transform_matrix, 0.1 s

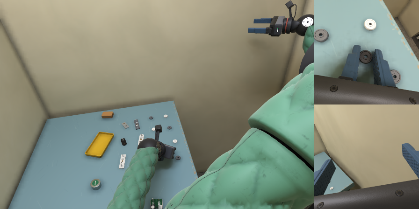R 827 -43 416, 65 76 -7, 76 -65 4, 110. L 547 448 18, 56 -45 -70, -62 -78 0, 22. Camera -134 554 778, 80 -9 -59, -18 -98 -9
right matrix: 0.018 0.763 0.647 0.827 0.080 -0.646 0.759 -0.043 0.997 0.038 -0.073 0.416; gripper: 0.110
left matrix: 0.546 -0.621 0.563 0.547 -0.431 -0.784 -0.446 0.448 0.718 0.001 -0.696 0.018; gripper: 0.022

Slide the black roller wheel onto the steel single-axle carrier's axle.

right matrix: 0.017 0.763 0.646 0.827 0.079 -0.645 0.760 -0.043 0.997 0.038 -0.071 0.416
left matrix: 0.546 -0.620 0.563 0.547 -0.432 -0.784 -0.446 0.448 0.718 0.001 -0.696 0.017; gripper: 0.043
